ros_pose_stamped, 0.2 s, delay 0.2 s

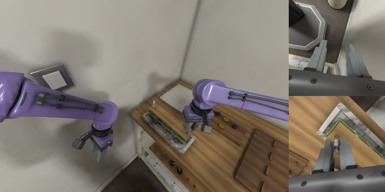R 386 -221 1011, 0 0 -100, 1 100 0, 16. L 315 179 962, -29 29 -91, 71 71 0, 39. Base. Head -3 43. Camera 133 -4 1447, 73 -4 -68, -5 -100 0
right_pose: {position: {x: 0.3855, y: -0.2213, z: 1.0107}, orientation: {x: -0.007, y: -1.000, z: 0.000, w: 0.002}}
right_gripper: {position: 0.0163}
left_pose: {position: {x: 0.3151, y: 0.1793, z: 0.9620}, orientation: {x: -0.374, y: -0.904, z: -0.079, w: 0.191}}
left_gripper: {position: 0.0391}
base: {forward: 0.0000, left: 0.0000, turn_left: 0.000}
head: {pan: -0.052, tilt: 0.749}

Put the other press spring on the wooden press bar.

right_pose: {position: {x: 0.3852, y: -0.2209, z: 0.9831}, orientation: {x: -0.007, y: -1.000, z: 0.000, w: 0.000}}
right_gripper: {position: 0.0113}
left_pose: {position: {x: 0.3153, y: 0.1792, z: 0.9619}, orientation: {x: -0.374, y: -0.904, z: -0.079, w: 0.192}}
base: {forward: 0.0000, left: 0.0000, turn_left: -0.001}
